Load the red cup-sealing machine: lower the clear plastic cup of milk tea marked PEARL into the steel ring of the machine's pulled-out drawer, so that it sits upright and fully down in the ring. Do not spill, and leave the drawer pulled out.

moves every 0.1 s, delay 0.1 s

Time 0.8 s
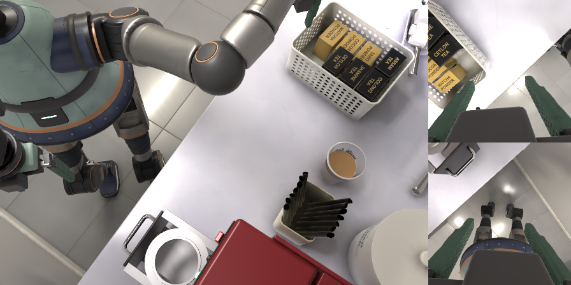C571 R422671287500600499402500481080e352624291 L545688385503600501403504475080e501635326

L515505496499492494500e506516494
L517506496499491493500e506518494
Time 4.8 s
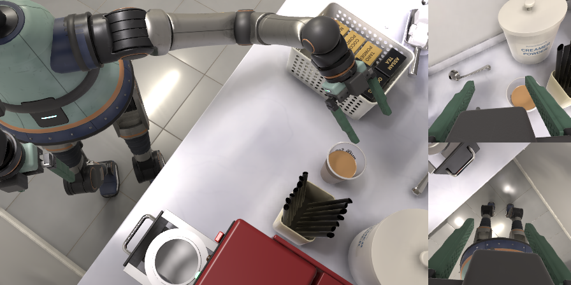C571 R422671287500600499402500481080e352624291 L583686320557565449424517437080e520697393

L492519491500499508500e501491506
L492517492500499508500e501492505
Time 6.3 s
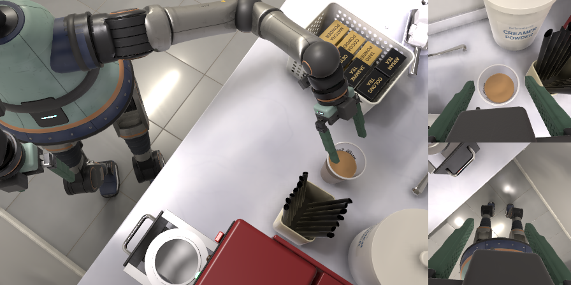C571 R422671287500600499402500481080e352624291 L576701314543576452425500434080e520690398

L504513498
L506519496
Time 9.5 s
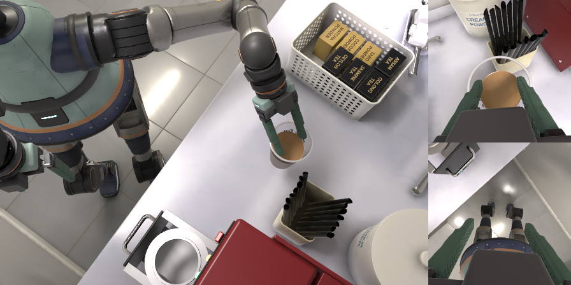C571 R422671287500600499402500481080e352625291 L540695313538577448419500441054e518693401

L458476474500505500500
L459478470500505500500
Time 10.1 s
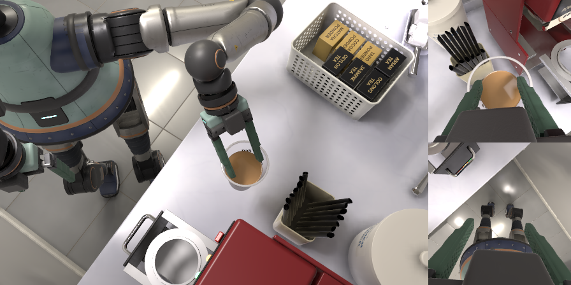C571 R422671287500600499402500481080e352624291 L514681295533577445414500449054e527670381

L464486462499504500500e495462459
L466490460499504500500
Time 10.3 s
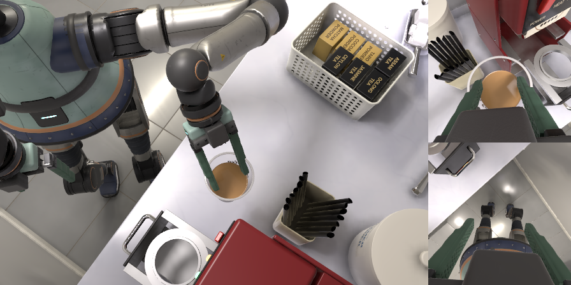C571 R422671287500600499402500481080e352624291 L506677288531577444412500452054e527660373

L467494458500504500500
L470496457500503500500
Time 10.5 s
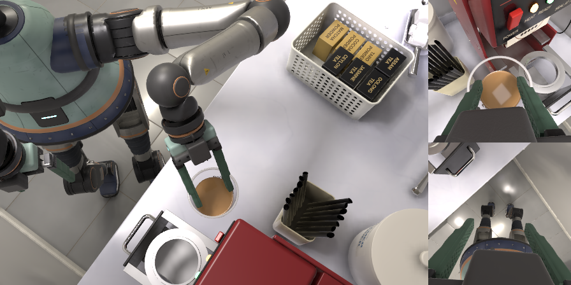C571 R422671287500600499402500481080e352624291 L498675279529577443411500454054e525653364

L471498457500503500500
L476499462
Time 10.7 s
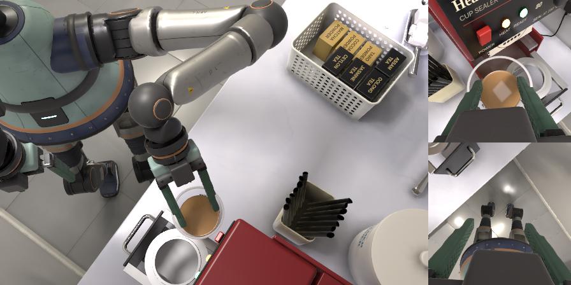C571 R422671287500600499402500481080e352624291 L491675270528577443410500456054e522646355

L480501468499502500500
L485505476
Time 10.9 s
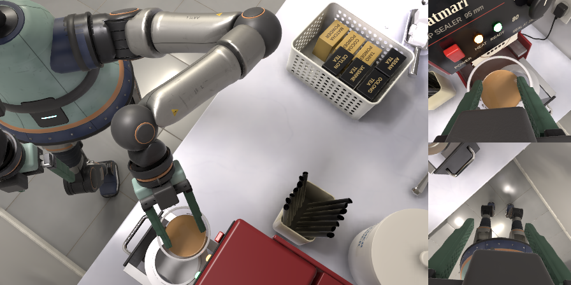C571 R422671287500600499402500481080e352624291 L486675261527577442409500458054e518642347

L491511484e491494487
L496520490e496499493
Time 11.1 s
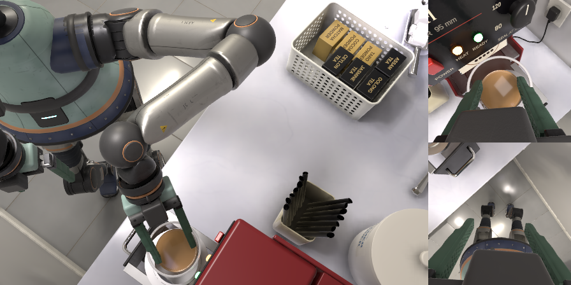C571 R422671287500600499402500481080e352624291 L482676255526577442409500459054e515640342

L498527495e499502496
L499530499e500502498
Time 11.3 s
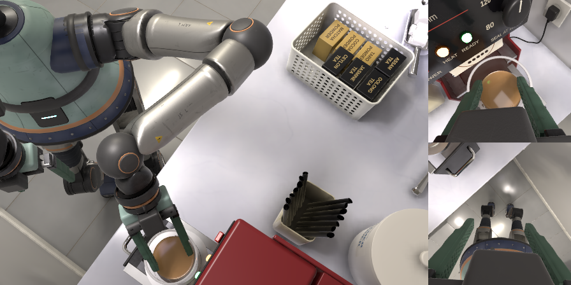C571 R422671287500600499402500481080e352624291 L481680253526577441409500459054e514640340

L500526500
L501519501
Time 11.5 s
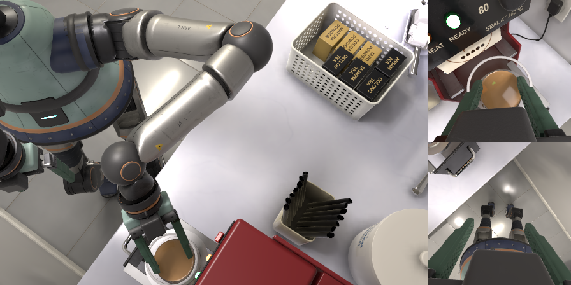C571 R422671287500600499402500481080e352624291 L481687252526577441409500459054e514640340

L501513501
hold
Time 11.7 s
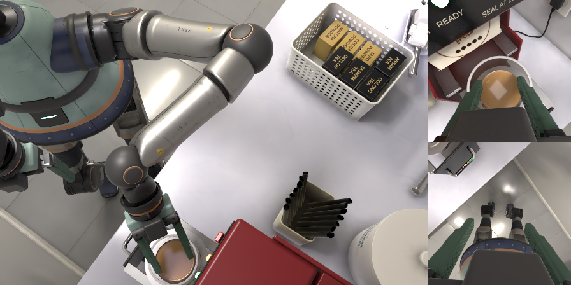C571 R422671287500600499402500481080e352624291 L481692252526577441409500459054e514641339

hold
hold
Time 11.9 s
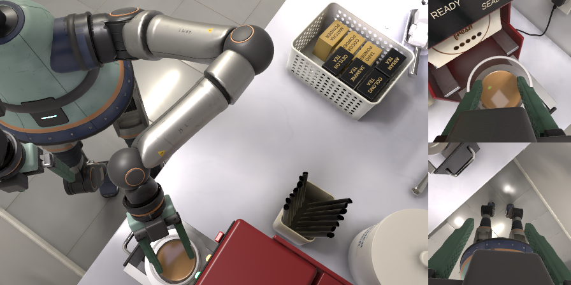C571 R422671287500600499402500481080e352624291 L481693252526577441409500459054e515642339

L499504500
L499511500e497497498
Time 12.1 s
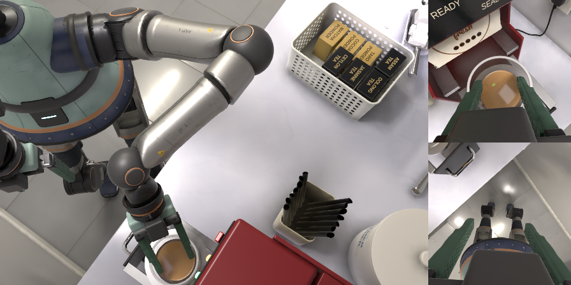C571 R422671287500600499402500481080e352624291 L481693252526577441409500459054e514642339

L499521500e496497497
L499525500
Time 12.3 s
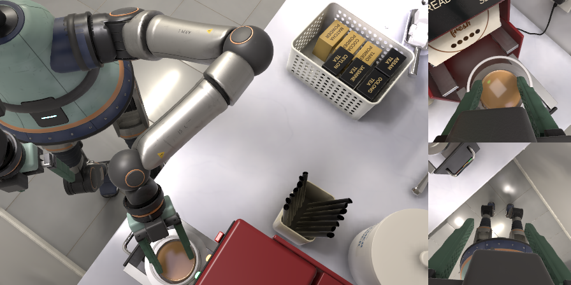C571 R422671287500600499402500481080e352624291 L481696252526577441409500459054e514641339

L499528500
L500525500e498504493
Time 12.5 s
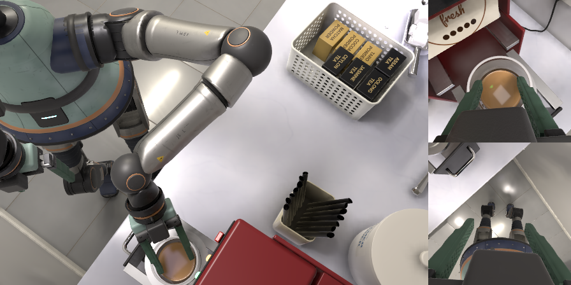C571 R422671287500600499402500481080e352625291 L480702252526577441409500459054e514642338

L500519501e497499495
L499512501e497497497
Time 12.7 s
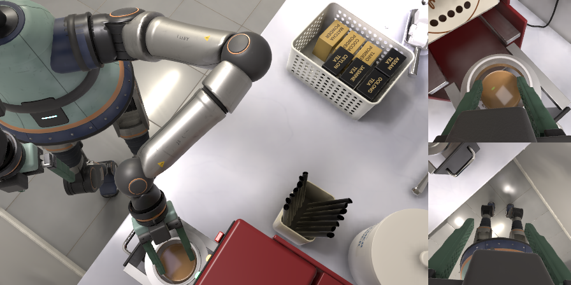C571 R422671287500600499402500481080e352624291 L481708252526577441409500459054e513643336

L500507501
L500503500
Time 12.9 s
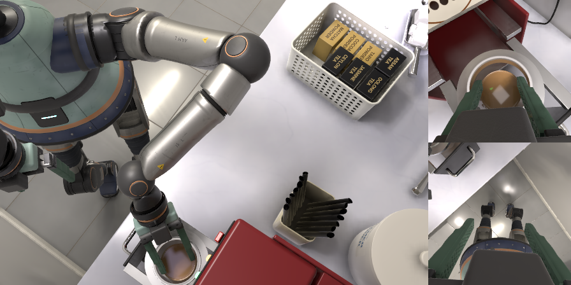C571 R422671287500600499402500481080e352624291 L480711252526576441409500459054e513642335

L500501500
hold
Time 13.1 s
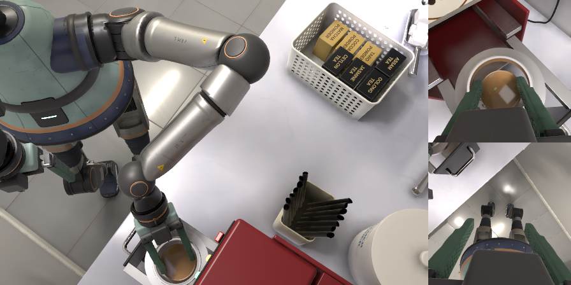C571 R422671287500600499402500481080e352624291 L480711252526577441409500459054e513643335

hold
L500500500500499500490
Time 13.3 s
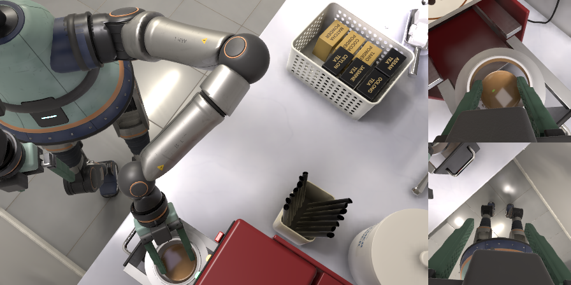C571 R422671287500600499402500481080e352624291 L480711252526576441409500459054e513643335

hold
hold
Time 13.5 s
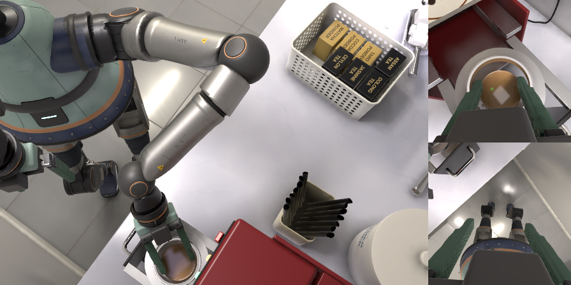C571 R422671287500600499402500481080e352624291 L480711252526576441409500459052e513643335

hold
L500498501
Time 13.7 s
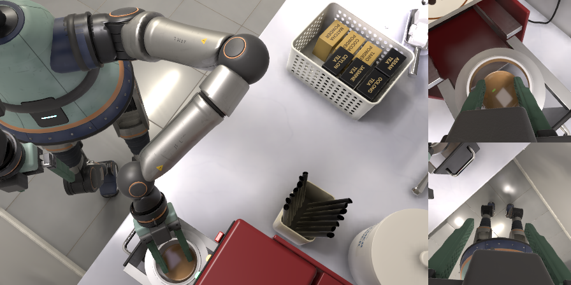C571 R422671287500600499402500481080e352624291 L480711252527576441409500458044e513643335

L499492503
L497482506
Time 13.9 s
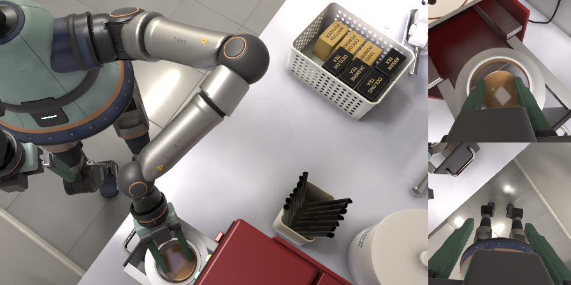C571 R422671287500600499402500481080e352624291 L480711252527576441409500458044e513642335

L496472510
L493469516501500500536
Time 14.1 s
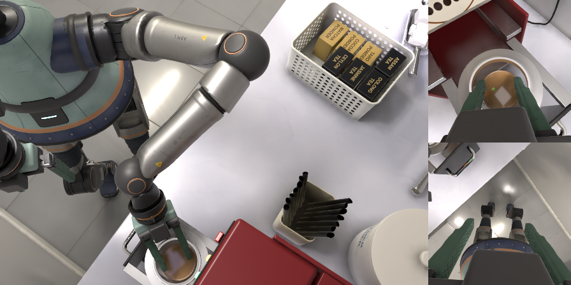C571 R422671287500600499402500481080e352624291 L480707253527576441409500458044e513641337

L489468523
L487471527
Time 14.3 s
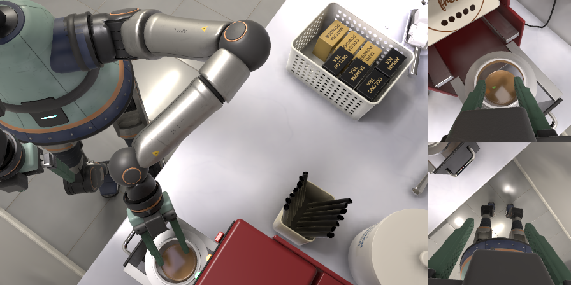C571 R422671287500600499402500481080e352624291 L478700257526577442409500458047e513638340

L487472529
L490478524500500500500e502494514
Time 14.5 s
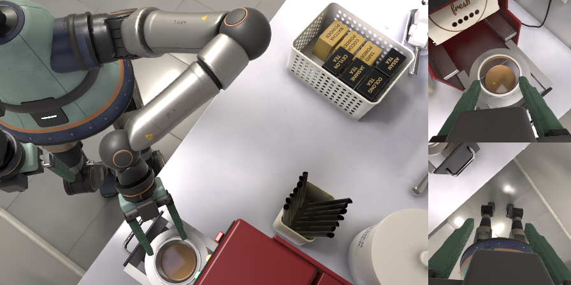C571 R422671287500600499402500481080e352624291 L475694263526577442409500459065e513635344

L493485516
L496493508
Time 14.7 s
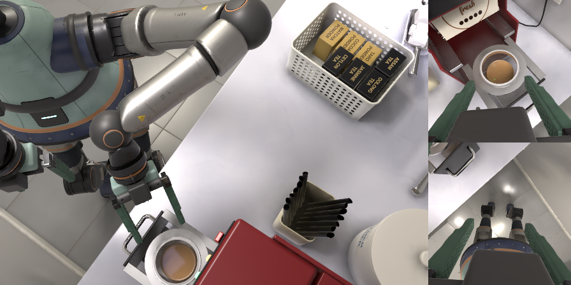C571 R422671287500600499402500481080e352624291 L473689268526577441409500459080e513633347

L499497503
hold
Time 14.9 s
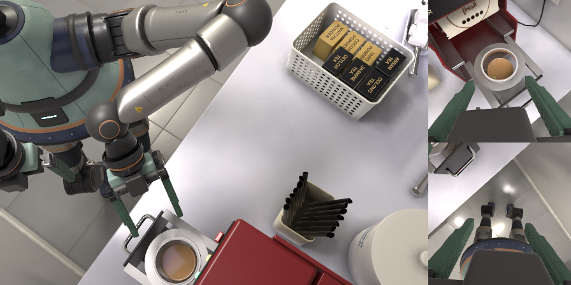C571 R422671287500600499402500481080e352624291 L472687270526577442409500458080e513633348

hold
hold
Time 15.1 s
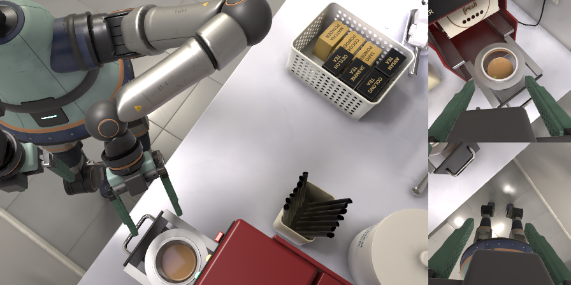C571 R422671287500600499402500481080e352624291 L472687270526577442409500458080e513633349

hold
hold
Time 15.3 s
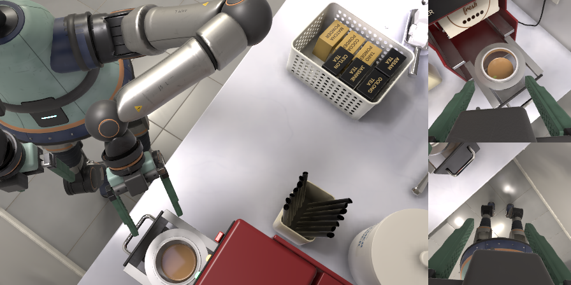C571 R422671287500600499402500481080e352624291 L472687270526577442409500458080e513633349

hold
hold
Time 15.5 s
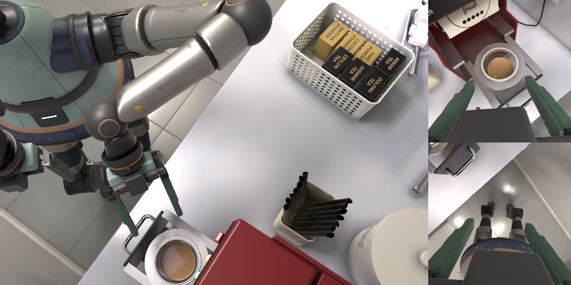C571 R422671287500600499402500481080e352624291 L472687270526577442409500458080e513633349

hold
hold
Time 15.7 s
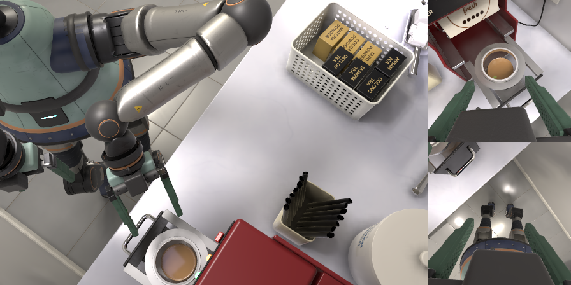C571 R422671287500600499402500481080e352624291 L472687270526577442409500458080e513633348

done
